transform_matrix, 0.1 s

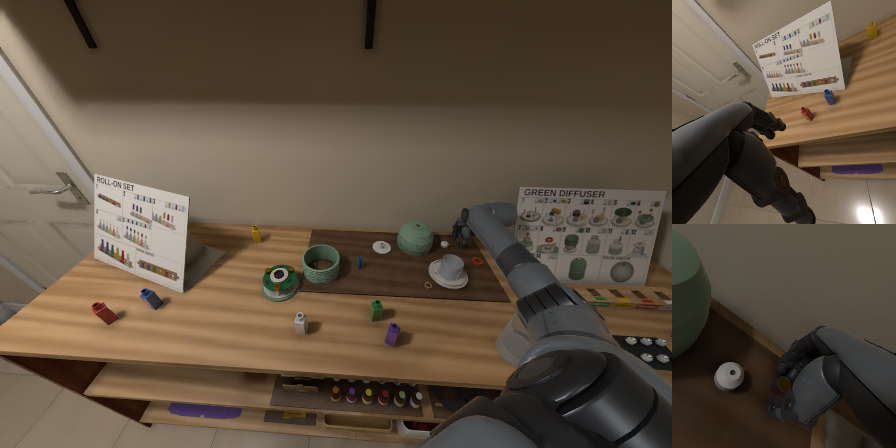R 514 -737 24, -1 -1 -100, 86 -51 0, 32, tips 17 22 123, 26 71 124, 6 71 124, -13 40 67. L 426 428 291, 0 1 -100, -100 0 0, 96, tips 17 13 122, 29 -106 123, 6 -107 125, -18 -107 121. Base. Head -25 38. Camera 127 -36 612, 71 -34 -62, -43 -90 0
right matrix: 0.506 0.863 -0.007 0.514 0.863 -0.506 -0.006 -0.737 -0.008 -0.003 -1.000 0.024; gripper: 0.032; thumb: 0.017 0.022 0.123; index: 0.026 0.071 0.124; middle: 0.006 0.071 0.124; ring: -0.013 0.040 0.067
left matrix: -0.001 -1.000 -0.004 0.426 -1.000 0.001 0.009 0.428 -0.009 0.004 -1.000 0.291; gripper: 0.096; thumb: 0.017 0.013 0.122; index: 0.029 -0.106 0.123; middle: 0.006 -0.107 0.125; ring: -0.018 -0.107 0.121
base: 0.000 0.000 0.000
head: -0.440 0.667

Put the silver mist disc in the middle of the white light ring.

right matrix: 0.506 0.863 -0.010 0.514 0.863 -0.506 -0.005 -0.737 -0.009 -0.006 -1.000 0.021; gripper: 0.033
left matrix: -0.001 -1.000 -0.005 0.427 -1.000 0.001 0.010 0.428 -0.010 0.005 -1.000 0.291
head: -0.438 0.667
